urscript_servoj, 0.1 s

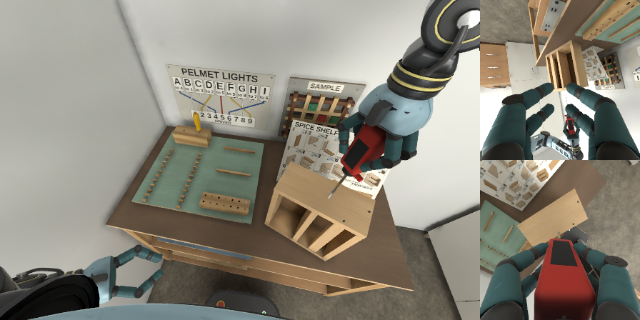R joints 119 53 -95 115 -66 100 28, 392 -184 525, -2 -1 -100, -81 -58 3, 33, tips 20 -23 129, 19 27 130, -19 23 130, -19 -25 131. L joints 66 124 -137 136 -13 36 -70, 182 220 293, 42 -81 -41, 91 39 17, 18, tips 19 17 131, 19 -17 131, -19 -17 131, -19 16 131. Torso joints 913. Base. Head 8 52. Camera 128 13 806, 61 8 -79, 14 -99 0
servoj([2.0732, 0.9239, -1.6616, 2.0074, -1.1495, 1.7451, 0.4842]) # right
rq_move(179) # right
set_thumb([0.020, -0.023, 0.129]) # right
set_index([0.019, 0.027, 0.130]) # right
set_middle([-0.019, 0.023, 0.130]) # right
set_ring([-0.019, -0.025, 0.131]) # right
servoj([1.1436, 2.1666, -2.3924, 2.3778, -0.2280, 0.6217, -1.2223]) # left
rq_move(215) # left
set_thumb([0.019, 0.017, 0.131]) # left
set_index([0.019, -0.017, 0.131]) # left
set_middle([-0.019, -0.017, 0.131]) # left
set_ring([-0.019, 0.016, 0.131]) # left
set_torso([0.913])
set_base([0.000, 0.000, 0.0000])
set_head([0.1388, 0.9062])

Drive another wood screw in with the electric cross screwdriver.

servoj([2.0794, 1.1065, -1.6550, 2.1531, -1.1596, 1.7778, 0.4396]) # right
rq_move(212) # right
set_thumb([0.018, 0.015, 0.107]) # right
set_index([0.019, -0.029, 0.088]) # right
set_middle([-0.019, -0.029, 0.089]) # right
set_ring([-0.019, 0.029, 0.087]) # right
servoj([1.1442, 2.1668, -2.3933, 2.3766, -0.2276, 0.6226, -1.2231]) # left
set_middle([-0.019, -0.016, 0.131]) # left
set_ring([-0.019, 0.017, 0.131]) # left
set_base([0.000, 0.000, -0.0002])
